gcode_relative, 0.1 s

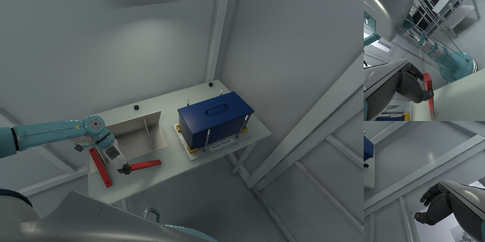R 433 -444 1104, 43 -31 -84, 89 -1 46, 30, tips 15 24 124, 21 69 125, 4 69 125. L 286 324 889, 13 -10 -99, 49 87 -3, 12, tips 16 -27 124, 16 -64 125, 7 -45 62. Base. Head 18 50. Camera 100 24 1512, 61 20 -77, 31 -95 0

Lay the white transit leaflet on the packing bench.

T2 G91 G1 X-6.3 Y3.0 Z-12.4 A0.0 B0.0 C0.0 S0.0
